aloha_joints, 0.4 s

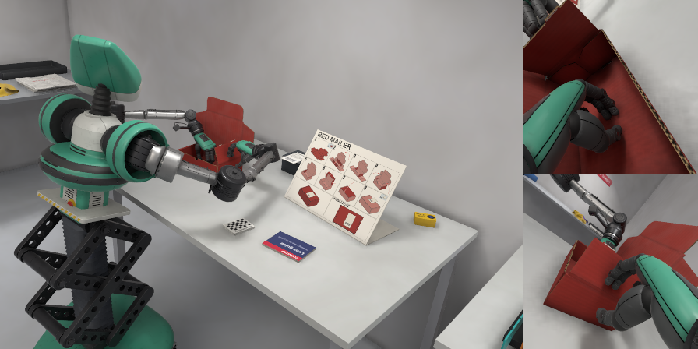R joints 70 47 -55 71 137 -69 -81, 592 -153 91, 7 59 -81, 9 80 59, 39, tips 15 20 125, 23 73 125, 6 74 126, -10 40 66, -22 39 59. L joints 89 25 -81 67 108 -66 -56, 586 22 16, -2 0 -100, 0 100 0, 15, tips 16 -33 123, 23 -62 124, 6 -63 124, -10 -40 65, -22 -39 59. Torso joints 176. Base. Camera -775 -1327 858, 73 55 -42, 62 -78 6
[1.546, 0.441, -1.413, 1.169, 1.886, -1.150, -0.975, 0.16, 0.016, -0.033, 0.123, 0.023, -0.062, 0.124, 0.006, -0.063, 0.124, -0.010, -0.040, 0.065, -0.022, -0.039, 0.059, 1.216, 0.820, -0.953, 1.230, 2.397, -1.197, -1.412, 0.41, 0.015, 0.020, 0.125, 0.023, 0.073, 0.125, 0.006, 0.074, 0.126, -0.010, 0.040, 0.066, -0.022, 0.039, 0.059, 0.176, 0.000, 0.000, 0.000]

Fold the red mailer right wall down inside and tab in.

[1.526, 0.431, -1.418, 1.146, 1.886, -1.142, -0.997, 0.26, 0.015, -0.028, 0.124, 0.024, -0.066, 0.125, 0.006, -0.066, 0.125, -0.010, -0.040, 0.065, -0.021, -0.039, 0.059, 1.268, 0.696, -0.995, 1.111, 2.378, -1.271, -1.460, 0.43, 0.015, 0.019, 0.125, 0.024, 0.076, 0.126, 0.006, 0.074, 0.126, -0.010, 0.040, 0.066, -0.021, 0.039, 0.060, 0.175, 0.000, 0.000, 0.000]
